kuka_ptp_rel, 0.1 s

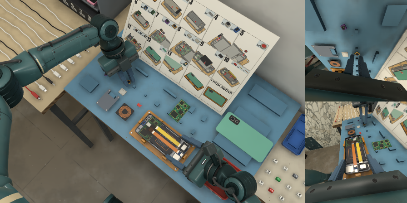R joints 47 26 -69 94 -92 44 -46, 430 75 42, 1 84 -55, 100 0 2, 64. L joints 65 52 -74 65 103 -81 85, 509 334 24, -10 -41 -91, 97 -23 0, 14. Torso joints 376. Base. Camera 260 39 861, 27 21 -94, 63 -78 1

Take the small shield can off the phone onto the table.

R: GRIP(63.7)
L: PTP_REL {A1 0.51, A2 0.97, A3 0.17, A4 2.39, A5 -0.28, A6 -0.20, A7 2.81}
